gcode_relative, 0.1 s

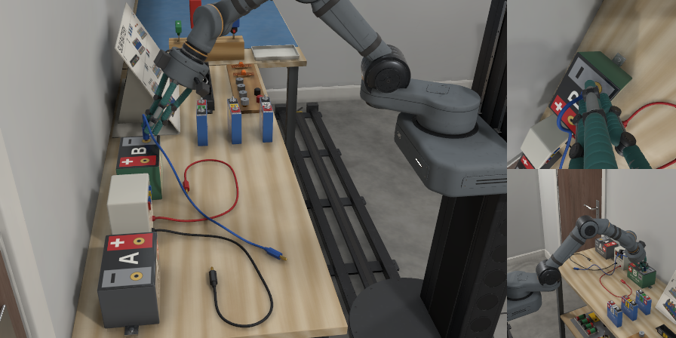R 761 -109 130, 55 17 -82, -16 -94 -30, 19. Base. Camera 666 1132 777, -11 -84 -53, -99 12 1

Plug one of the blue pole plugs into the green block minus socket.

G91 G1 X-0.1 Y0.0 Z-2.5 A0.0 B0.0 C0.0 S0.0
